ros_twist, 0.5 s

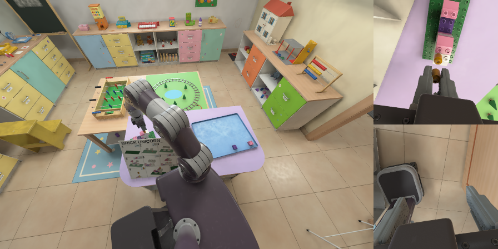R 321 -432 1032, 0 0 -100, 0 -100 0, 94. L -103 615 945, 1 -1 -100, 2 100 -1, 14. Base. Head 65 56. Camera -31 66 1676, 24 51 -83, 91 -42 0

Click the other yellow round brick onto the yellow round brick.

right_twist: {linear: {x: 0.000, y: 0.000, z: 0.000}, angular: {x: 0.00, y: 0.00, z: 0.00}}
right_gripper: {position: 0.094}
left_twist: {linear: {x: -0.015, y: 0.006, z: -0.024}, angular: {x: 0.00, y: 0.00, z: 0.00}}
left_gripper: {position: 0.000}
cmd_vel: {linear: {x: 0.000, y: 0.000}, angular: {z: 0.000}}
head: {pan: 0.00, tilt: 0.00}
